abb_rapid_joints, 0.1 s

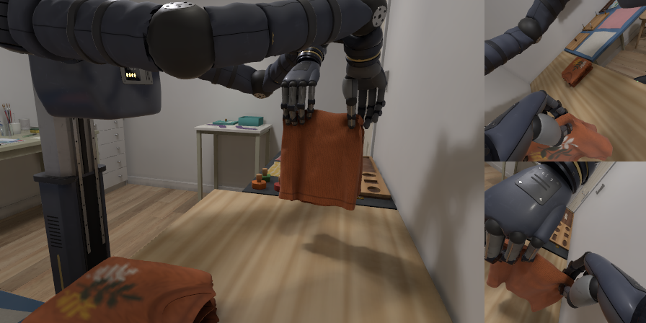R joints 80 12 -66 61 91 -73 -35, 630 26 284, 0 0 -100, 20 98 0, 2, tips 16 43 122, 21 61 126, 4 60 125, -13 54 122, -27 56 110. L joints 69 31 -56 94 99 -86 -43, 497 59 284, 0 0 -100, 20 98 0, 2, tips 16 -42 123, 20 -59 125, 4 -58 125, -13 -54 123, -28 -54 109. Torso joints 761. Base. Camera 593 -666 355, -28 93 -24, 96 29 1
T_ROB_R: MoveAbsJ [80.2,12.1,-66.2,60.6,91.2,-73.0,-35.0], vmax, fine, tool0;
T_ROB_R: g_MoveTo 2.4;
T_ROB_R: Set_thumb [16.0,43.4,121.8];
T_ROB_R: Set_index [21.3,61.4,125.8];
T_ROB_R: Set_middle [4.0,60.1,125.3];
T_ROB_R: Set_ring [-12.8,54.4,121.8];
T_ROB_R: Set_little [-27.3,56.2,109.6];
T_ROB_L: MoveAbsJ [69.0,31.0,-56.5,93.8,98.7,-85.7,-43.2], vmax, fine, tool0;
T_ROB_L: g_MoveTo 1.9;
T_ROB_L: Set_thumb [15.6,-41.7,122.5];
T_ROB_L: Set_index [19.5,-58.7,125.4];
T_ROB_L: Set_middle [3.6,-58.5,125.4];
T_ROB_L: Set_ring [-12.5,-54.3,122.6];
T_ROB_L: Set_little [-27.6,-53.8,109.4];
Set_torso [760.6];
Set_base [0.0,0.0,0.0];

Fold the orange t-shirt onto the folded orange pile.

T_ROB_R: MoveAbsJ [79.9,13.2,-66.6,63.3,89.2,-71.1,-29.3], vmax, fine, tool0;
T_ROB_R: g_MoveTo 0.0;
T_ROB_R: Set_thumb [19.1,68.8,108.5];
T_ROB_R: Set_index [19.8,40.8,117.6];
T_ROB_R: Set_middle [4.5,50.3,121.0];
T_ROB_R: Set_ring [-12.8,54.2,121.8];
T_ROB_R: Set_little [-27.2,56.1,109.6];
T_ROB_L: MoveAbsJ [69.3,30.9,-56.0,91.2,100.8,-88.6,-48.9], vmax, fine, tool0;
T_ROB_L: g_MoveTo 0.0;
T_ROB_L: Set_thumb [19.4,-70.0,107.8];
T_ROB_L: Set_index [19.5,-39.7,117.0];
T_ROB_L: Set_middle [4.4,-48.1,120.8];
T_ROB_L: Set_ring [-12.5,-52.3,121.8];
T_ROB_L: Set_little [-27.5,-53.7,109.3];
